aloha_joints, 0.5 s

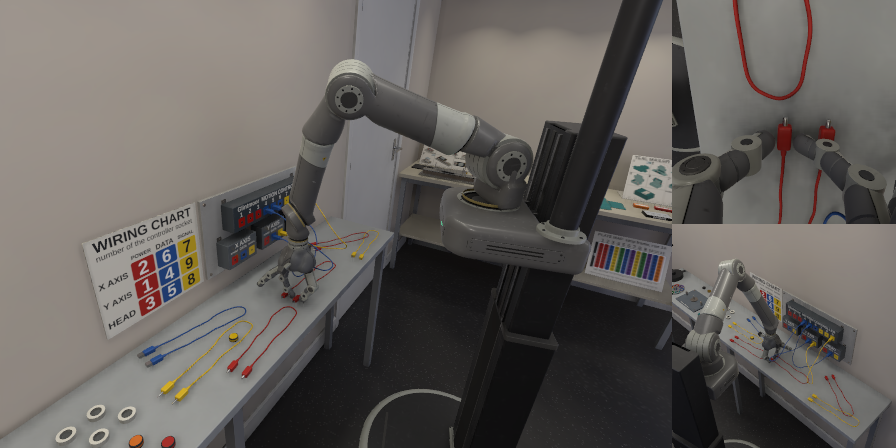R joints -19 64 -21 104 49 26 -37, 555 5 844, 0 0 -100, 97 -25 0, 18, tips 0 -22 176, 30 124 157, 0 20 178, -30 125 157. Torso joints 951. Base. Camera 250 907 1523, 19 -89 -41, -97 -23 6
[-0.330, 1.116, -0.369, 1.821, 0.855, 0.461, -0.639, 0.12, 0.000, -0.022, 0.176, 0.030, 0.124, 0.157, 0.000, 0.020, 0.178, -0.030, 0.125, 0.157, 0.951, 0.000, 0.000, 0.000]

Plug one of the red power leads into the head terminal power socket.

[-0.327, 1.123, -0.365, 1.815, 0.858, 0.458, -0.640, 0.00, 0.000, -0.016, 0.174, 0.030, 0.123, 0.159, 0.000, 0.010, 0.176, -0.030, 0.123, 0.158, 0.950, 0.000, 0.000, 0.000]
